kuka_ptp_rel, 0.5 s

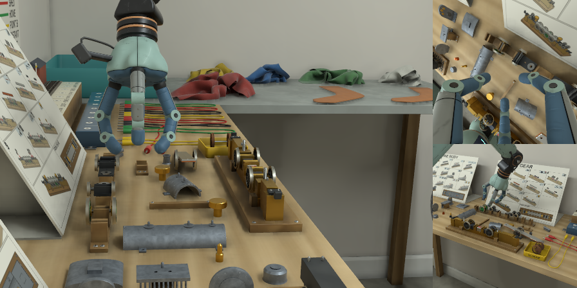R joints -11 38 77 28 61 72, 542 218 102, -11 42 -90, 22 -87 -43, 56, tips 0 -37 146, 31 18 147, -31 18 146. Torso joints 272. Base. Camera 340 1053 304, 10 -97 -23, -99 -11 3

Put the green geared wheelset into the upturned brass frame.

PTP_REL {A1 -7.43, A2 8.64, A3 -13.69, A4 -1.67, A5 1.33, A6 9.55}
GRIP(56.5)
